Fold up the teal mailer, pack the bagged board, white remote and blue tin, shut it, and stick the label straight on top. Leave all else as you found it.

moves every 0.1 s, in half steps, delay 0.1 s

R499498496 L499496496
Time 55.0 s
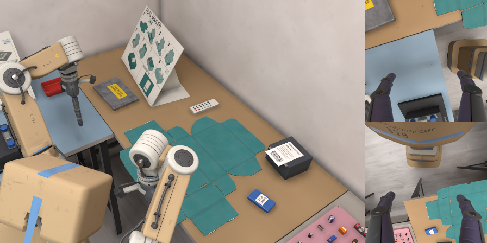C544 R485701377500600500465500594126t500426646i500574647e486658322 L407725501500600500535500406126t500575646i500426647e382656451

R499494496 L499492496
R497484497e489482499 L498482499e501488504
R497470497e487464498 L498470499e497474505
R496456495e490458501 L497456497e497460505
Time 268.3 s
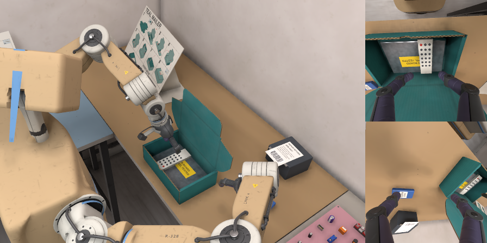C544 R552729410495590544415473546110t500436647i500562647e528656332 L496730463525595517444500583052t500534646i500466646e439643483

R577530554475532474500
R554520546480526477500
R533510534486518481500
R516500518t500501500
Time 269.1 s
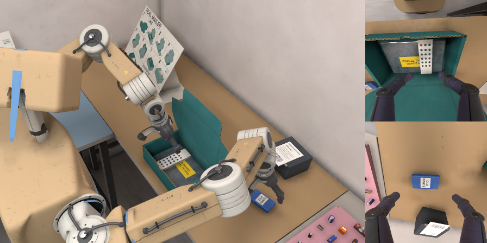C544 R571737423522595522428500569111t500436646i500564647e525657363 L496730462525595517444500583052t500534646i500466646e439643482

hold
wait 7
R499518502t500505500i500495500
R501540504
R504552505501500502500i500495500
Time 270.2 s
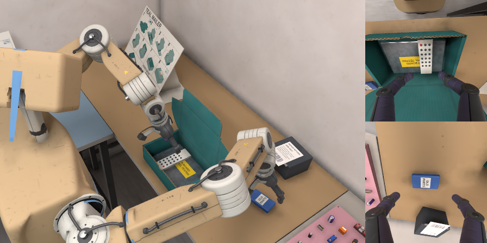C544 R571740423522595522428500569106t500439646i500561647e525660364 L495730462526595517444500583052t500534646i500466646e439643483

R502554506t500502500i500496500
R501550502t500502500
R498542501t500508500i500492500
R496524501t500510500i500488500
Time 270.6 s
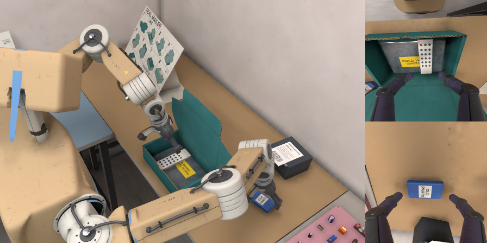C544 R573751424521595522428499569099t500442646i500557647e526666366 L496730462525595517444500583052t500534646i500466646e439643483

R496510499t500509500i500488500
Rt500507500i500495500
R498498499t500499501i500492500
Rt500512500i500474497
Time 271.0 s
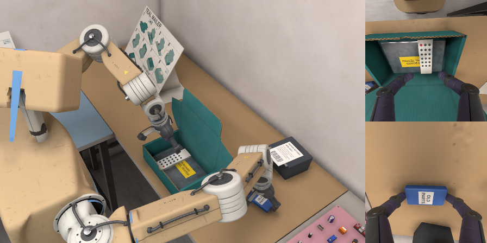C544 R573754424521595522428499569082t500450646i500548646e526668367 L496730462526595517444500583052t500534646i500466646e439643483

Rt500525498i500458491
R496498499t500531496i500457489
Rt500532495i500456488
Rt500529496i500460490
Rt500526497i500464492
R496494499t500524498i500466494
